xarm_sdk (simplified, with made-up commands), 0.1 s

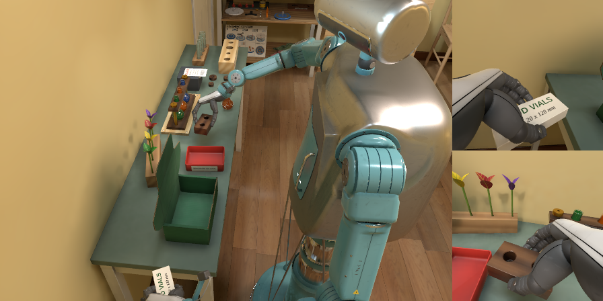R 482 -394 98, 10 56 -82, 98 -18 -1, 50, tips 15 12 124, 21 77 125, 4 77 126. L 468 316 84, 19 -69 -70, -97 -26 0, 44, tips 16 -15 124, 21 -75 125, 4 -72 126. Base. Camera 254 727 962, 9 -74 -67, -99 -12 0
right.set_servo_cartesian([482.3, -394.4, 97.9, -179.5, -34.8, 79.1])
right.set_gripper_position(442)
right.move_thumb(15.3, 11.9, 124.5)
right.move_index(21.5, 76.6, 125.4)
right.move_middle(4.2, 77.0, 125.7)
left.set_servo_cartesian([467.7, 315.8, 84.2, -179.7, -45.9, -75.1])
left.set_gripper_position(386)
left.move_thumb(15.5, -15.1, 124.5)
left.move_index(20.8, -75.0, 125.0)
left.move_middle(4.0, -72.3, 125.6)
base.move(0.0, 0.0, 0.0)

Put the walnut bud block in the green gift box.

right.set_servo_cartesian([473.5, -342.5, 108.5, -179.0, -36.3, 82.1])
right.set_gripper_position(313)
right.move_thumb(15.6, 28.9, 122.5)
right.move_index(21.2, 66.4, 124.0)
right.move_middle(4.2, 70.4, 124.3)
left.set_servo_cartesian([467.7, 315.9, 84.2, -179.7, -45.9, -75.1])
left.set_gripper_position(253)
left.move_thumb(16.4, -27.1, 123.3)
left.move_index(21.2, -68.4, 124.1)
left.move_middle(4.7, -66.8, 123.6)
